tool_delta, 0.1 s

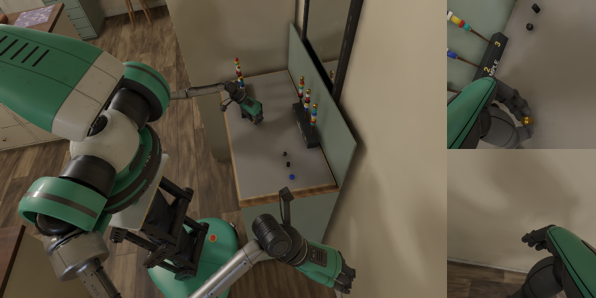R 118 707 182, 0 100 0, 97 0 -23, 96, tips 15 -12 123, 21 106 124, 4 106 125, -13 107 122, -28 104 102. L 5 1027 958, 10 99 14, -84 0 55, 11, tips 15 -30 125, 24 -57 126, 6 -57 126, -10 -41 66, -21 -39 60. Base. Camera 1865, -11 78 61, 99 14 0

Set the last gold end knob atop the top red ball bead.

R500500500 L495500467500500500489t501487496i500505499m500502497r500500497l500500498 B500500500
